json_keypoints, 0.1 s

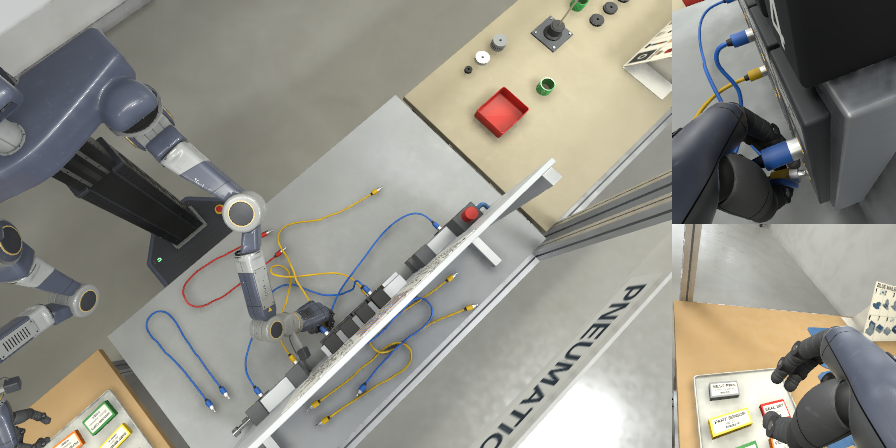R 413 -455 1101, 32 8 -94, 77 -60 21, 27, tips 15 26 124, 24 68 126, 6 68 125, -10 41 66, -22 39 60. L 692 195 919, 39 -6 -92, 0 -100 6, 7, tips 7 -37 123, 24 -56 124, 7 -61 126, -10 -43 56, -22 -42 51. Base. Camera 706 225 2173, -17 16 -97, 68 73 0
{"right": {"points": [374.4, -464.9, 1214.2, 394.9, -441.0, 1096.0, 430.9, -469.2, 1105.8], "thumb": [14.8, 26.1, 123.9], "index": [23.6, 67.7, 125.6], "middle": [6.2, 68.0, 124.9], "ring": [-9.9, 40.7, 65.8], "little": [-21.5, 39.4, 59.5]}, "left": {"points": [644.9, 201.7, 1029.3, 691.5, 181.2, 919.9, 691.5, 207.8, 918.2], "thumb": [6.7, -36.7, 122.7], "index": [23.6, -55.7, 124.5], "middle": [6.6, -61.0, 125.5], "ring": [-10.2, -42.8, 55.5], "little": [-22.1, -41.8, 50.5]}, "base": [0.0, 0.0, 0.000]}

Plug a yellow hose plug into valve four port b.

{"right": {"points": [375.9, -464.8, 1213.8, 396.3, -441.0, 1095.6, 432.3, -469.1, 1105.4]}, "left": {"points": [647.6, 196.6, 1030.2, 694.4, 178.7, 920.7, 694.6, 198.7, 919.4], "thumb": [17.7, -60.1, 113.3], "index": [21.1, -45.3, 120.7], "middle": [5.6, -47.1, 118.4], "ring": [-10.6, -42.2, 56.2], "little": [-21.7, -41.9, 50.4]}, "base": [0.2, 0.0, 0.000]}
